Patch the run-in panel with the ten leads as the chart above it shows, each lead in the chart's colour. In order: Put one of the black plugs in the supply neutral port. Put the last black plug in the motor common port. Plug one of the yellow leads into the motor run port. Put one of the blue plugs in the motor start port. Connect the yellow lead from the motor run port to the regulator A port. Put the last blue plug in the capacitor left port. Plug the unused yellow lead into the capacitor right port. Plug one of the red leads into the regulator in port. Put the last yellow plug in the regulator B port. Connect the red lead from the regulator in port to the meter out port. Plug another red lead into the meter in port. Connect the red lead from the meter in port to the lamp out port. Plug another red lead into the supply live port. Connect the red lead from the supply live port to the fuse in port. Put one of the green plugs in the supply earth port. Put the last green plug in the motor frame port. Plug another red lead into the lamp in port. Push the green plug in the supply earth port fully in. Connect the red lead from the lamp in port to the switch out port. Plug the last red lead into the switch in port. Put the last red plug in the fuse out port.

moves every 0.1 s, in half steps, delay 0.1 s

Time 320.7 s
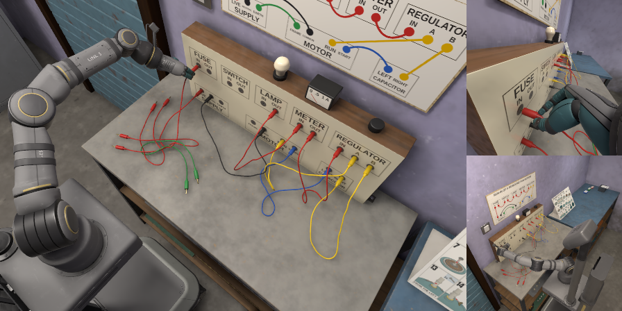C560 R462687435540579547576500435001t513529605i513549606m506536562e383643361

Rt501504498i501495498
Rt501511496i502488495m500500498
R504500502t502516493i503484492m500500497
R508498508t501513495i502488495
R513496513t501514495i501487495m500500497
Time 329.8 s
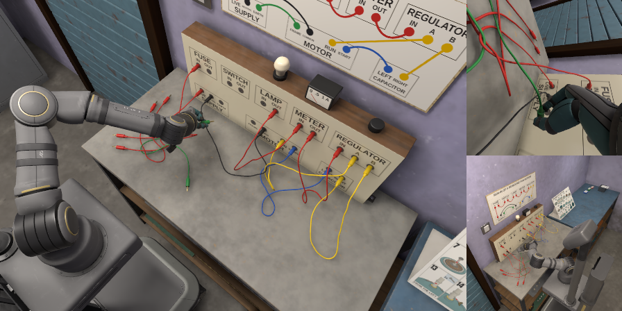C560 R474712404557579524462498593000t513530604i514549606m506538553e389641361

R527514563500424498500e609554513
R525520557500440498500
R520522547500460500500
R513516531
R507508518500492500500
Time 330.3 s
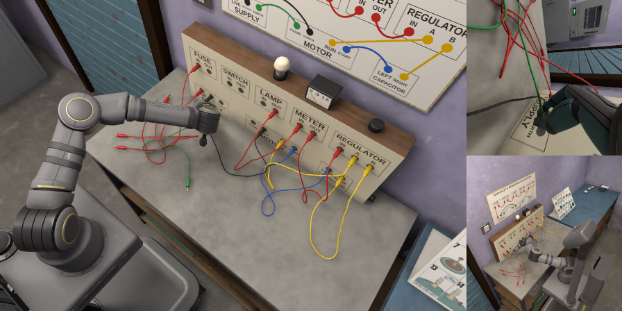C560 R478715417541578547424500565000t513530604i514549606m506538553e408651364

R504502506t503512496i502486495
Rt502508498i500490497
Rt502506498i500492497
hold
Rm500500501
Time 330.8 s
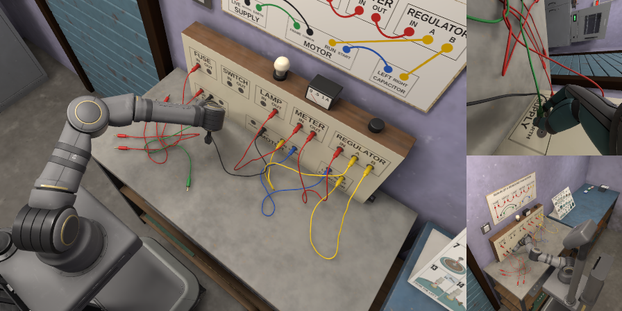C560 R479717420539578549422500563001t513530604i513550606m506537553e411653364

Rt501508498
R504498504500502500500t501510497i502491497
R511496512500506500500i502490497
R515494519500508500500m500500499
R515496519
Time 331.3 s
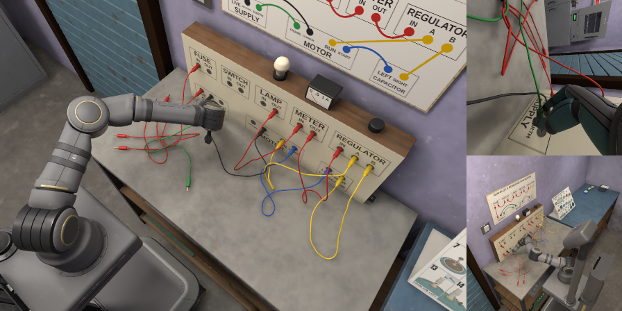C560 R479717420540578548423500563001t514529604i514549606m506538554e411653364

R513498515
R510504510
R508506506
R506508504
R506506506t499512496i501487496
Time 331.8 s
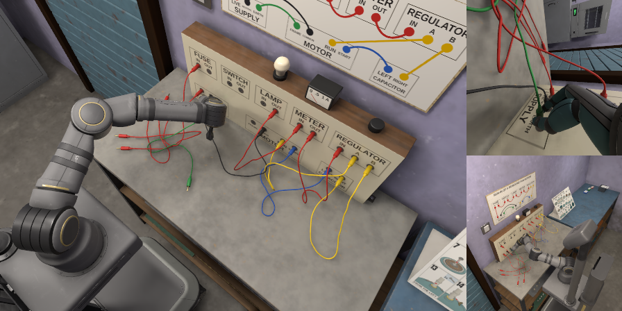C560 R482717423541578547424500565001t515530604i514549606m506537553e413654364

Rt499514495i501485495
Rt499516494i502483493
R506500504t499517493i503481492
Rt500518492i504480491
Rt500519492i503480491
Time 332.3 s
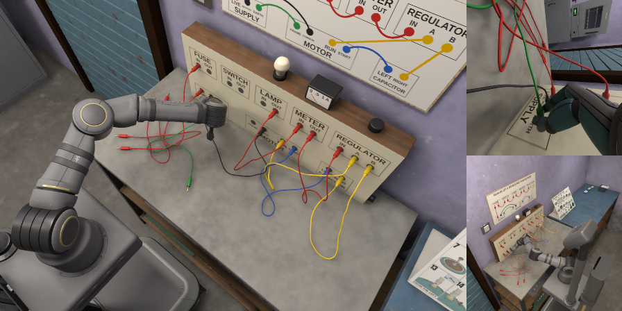C560 R482717424541578547424500565000t515531604i514548606m506537553e413655364

R502500500t500507497i497492496
Rt502501500i499496498
Rt503502500
hold
hold
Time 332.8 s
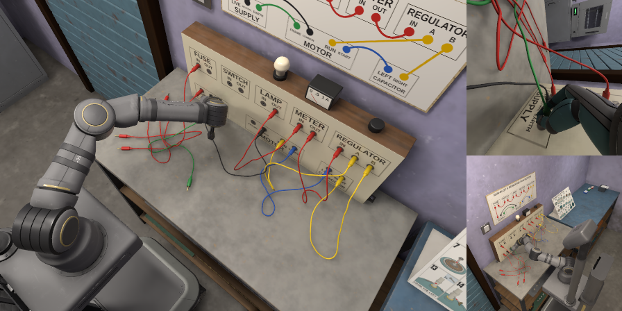C560 R482717424541578547424500565000t511535603i514542604m506537553e414655364

Rt502493502i499509502m499499507
Rt501488502i498514502
Rt501486501i498515501
Ri499510500m500500502
Rm500500502
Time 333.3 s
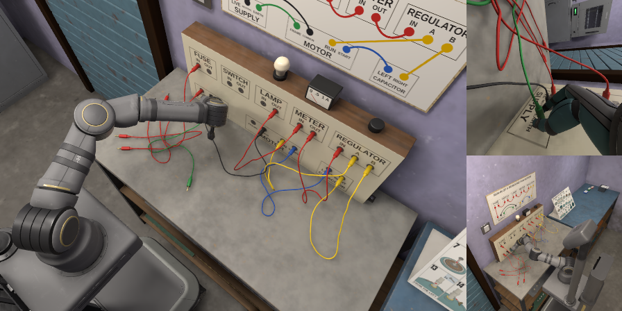C560 R482718424541578547424500565007t512525605i513553605m505536559e414655364

hold
Rm500500502
R500498498m500500502
R498494496
R491480486
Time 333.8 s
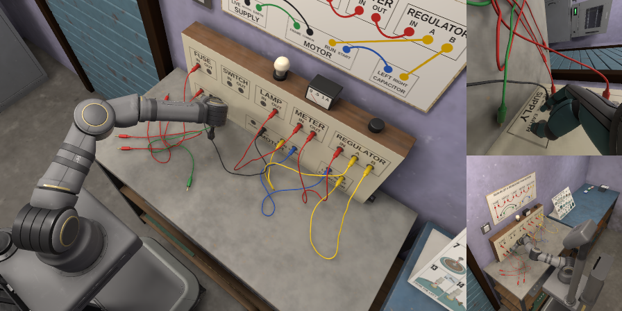C560 R482717424541578547424500565015t512520604i513558605m505536562e414655364

R481462475
R464444456
R449434436e436440493
R438432423e425434488
R434436417e425436482
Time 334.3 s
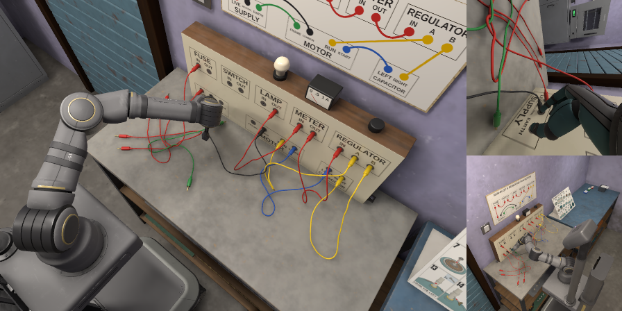C560 R478710418542578547424501565015t512520604i513559605m505536562e407648363

R440448425e435444479
R453462438
R470478459
hold
hold
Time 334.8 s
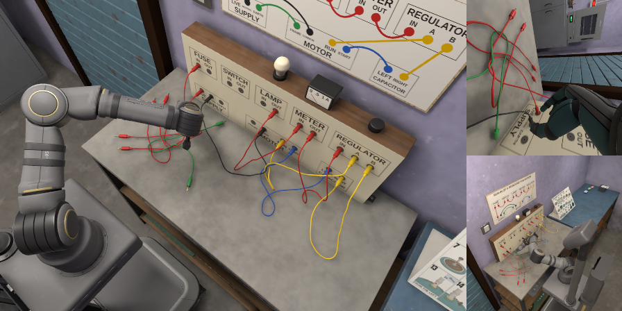C560 R467700404542578548424500565015t512520604i513559605m505536562e395637359

hold
hold
R510510506498504502500
R521522511496508504500
R533540520494510506500
R541550524494510506500
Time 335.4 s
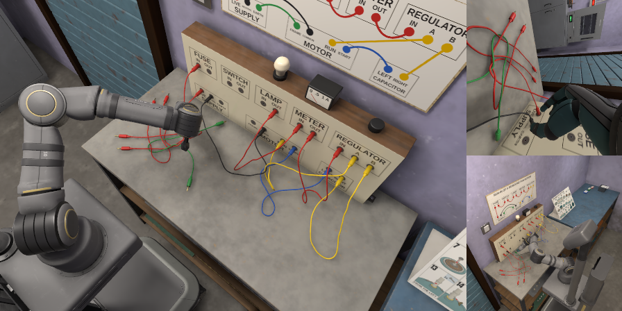C560 R467701404541579546425500567015t512520604i513559605m505536562e395637359

R545558528494510506500
R545560528494510506500
R545562528496510506500
R543562528494510506500
R539564528494512506500e541556512
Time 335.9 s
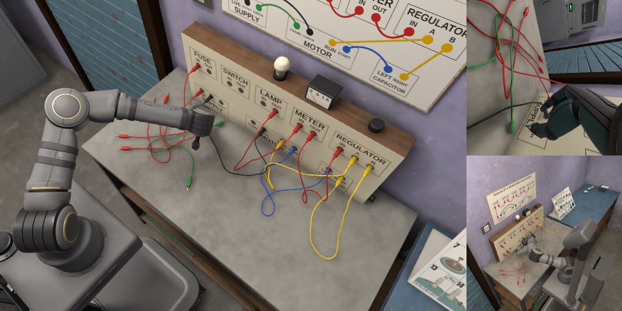C560 R475712410541582540430500572015t512520604i513559605m505536562e404645363

R535564528494514506500
R531568527494514508500
R527568525494512506500
R521558517
R515542511498504502500
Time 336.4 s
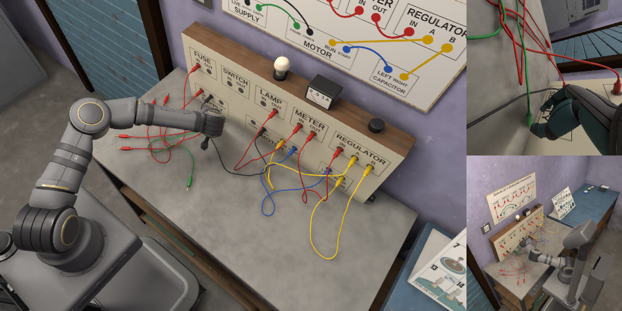C560 R483726415540586533437500577015t512520604i513559605m505536562e412656364

R508524506
R504510502
hold
hold
Rt500502500i500498500
Rt500504500i500496500
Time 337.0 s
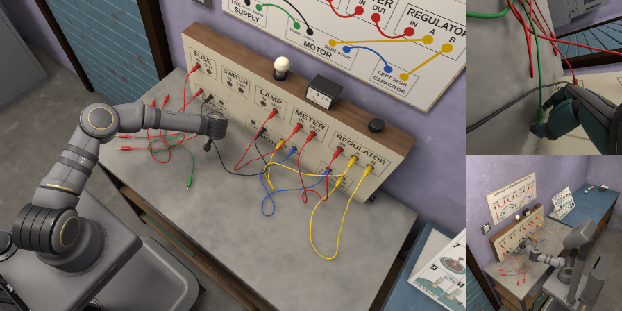C560 R484732417539587531438500578015t512520604i513559605m505536562e415659364

hold
Rt500504500i500496500
Rt500503500i500496500
Rt500503500i500496500
Rt500503500i500495500
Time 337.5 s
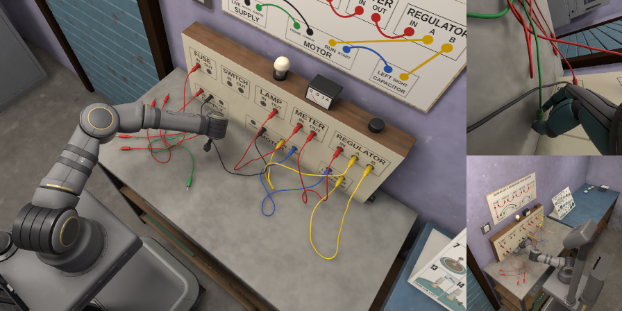C560 R484732417539586531438500578007t513525604i513553605m505536562e415659364

Rt500503500i501495500
Rt500503500i501495500
Rt500499500i500499500
Rt501505499i501494498m500500499
Rt501511496i501489495m500500497
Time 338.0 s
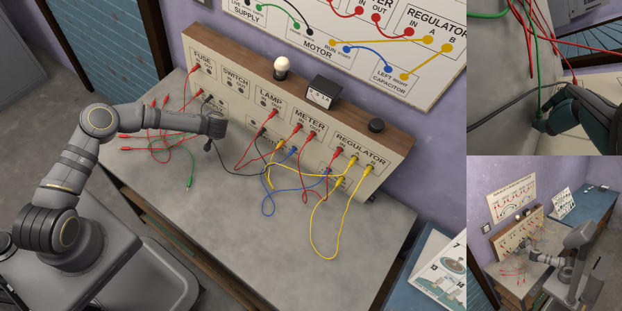C560 R484732417539586531438500578004t513526604i513550606m505536563e415659364

Rt501515495i502486494
Ri502488495m500500497
R502498500t501514495i502487495m500500497
hold
Rm500500497
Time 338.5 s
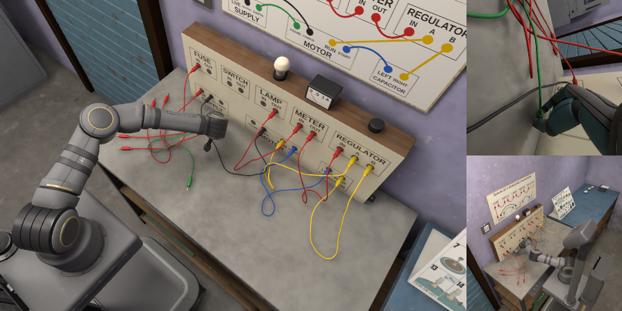C560 R484732417539587531438500578001t513528604i513548605m505537559e415659364

hold
hold
R498492496502498498500m500500498
R494480492504494496500
R489464486508490494500
R485452485510486490500t502513496m500500498
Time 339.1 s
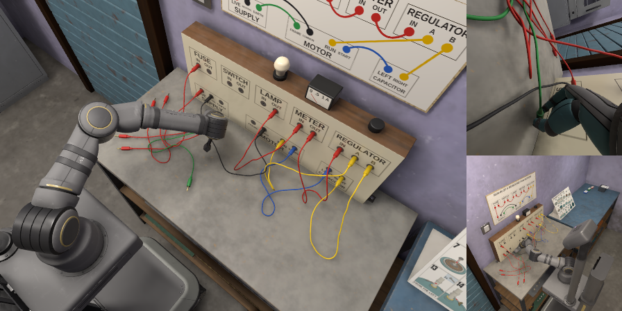C560 R484730416540586533437500577001t513528604i513548605m505537555e414659364

R481446485513484487500
R480444493513482485500
R480448503515480483500e478476499
R481456517517476483500t502514495m500501499e484484499
R487470525515480485500e492496500
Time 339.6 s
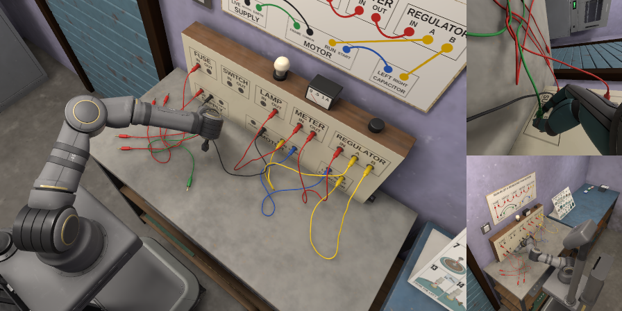C560 R480719415543578545428500569002t513528604i513548605m505537553e410652364

R491486526514484489500e500506502
R497496518508490494500e502508502
R498500510
hold
hold
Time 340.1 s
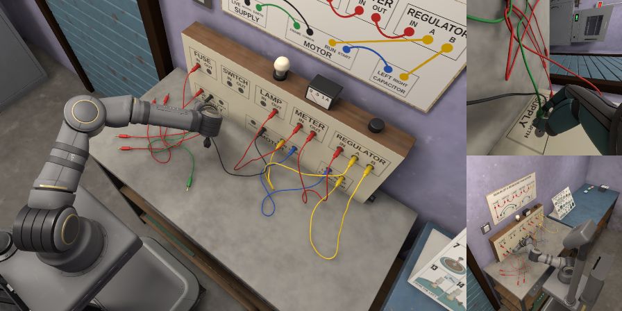C560 R479717419543572554422500562002t513528604i513548605m505538553e409652364

hold
R502502500500492500500t502516494i503484493
R502504500500484500500t502518493i503482492
R502506498500476500500t502519493
R504506498500476500500
R506504504500478500500t503518493i499481491
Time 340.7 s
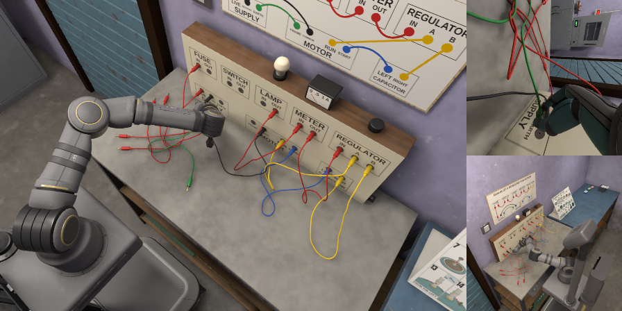C560 R479717420540572557418500557001t512529604i518548605m505538553e412653364

R510502508500482500500
R510500510t507516494i498481491
R508500508
R506500508t509516494
R506500508
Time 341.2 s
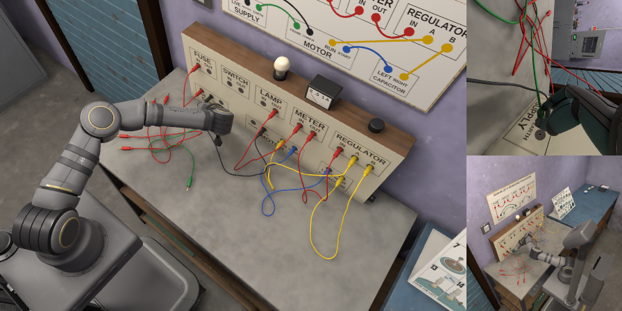C560 R480718421533572561412500547000t510530603i515548605m505538553e417656363

R506500506t506511496i501487495
R506498506t503507498i501492497
R506498504i501492497
R506498504t499508497i501491497
hold
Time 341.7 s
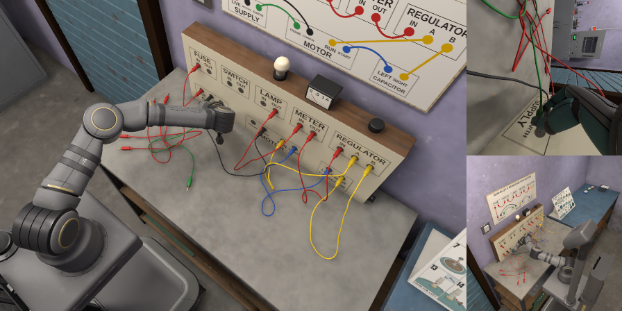C560 R481718423533572561412500547002t517528604i513549605m505538553e419657362

R502498504t498510497
R502500502i502490496
R502500502i502489496
Rt498512496i502487495
Rt498514495i502485494
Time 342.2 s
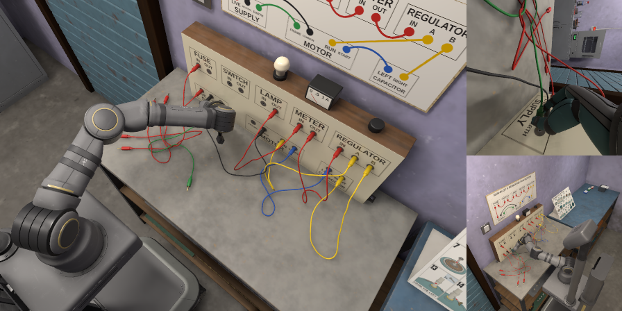C560 R481718423533572561412500547002t517529604i513549605m505538553e419657362

Rt498516494i503484493
Rt499518493i504482492
R500500498502502498500i504481492
R496500494508506494500t498518493
R492500490512508491500
